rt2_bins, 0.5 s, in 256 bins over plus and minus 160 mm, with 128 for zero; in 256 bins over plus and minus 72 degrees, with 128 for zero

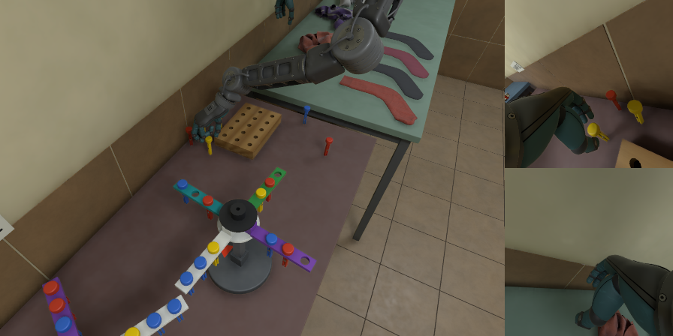R 282 -210 248, 0 0 -100, 57 -82 0, 60, tips 15 9 124, 21 84 125, 4 84 125, -12 85 122. L 537 367 88, 0 0 -100, -91 -42 0, 35, tips 14 -22 124, 24 -72 125, 6 -72 126, -10 -40 66. Base. Camera 369 1155 797, 2 -67 -74, -100 -4 2

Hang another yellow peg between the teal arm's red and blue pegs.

0 128 128 128 128 128 128 96 128 128 128 128 128 128 128 128 128 128 128 128 128 128 124 128 128 128 176 129 124 128 128 130 128 128 130 127 128 128 127 128 128 128
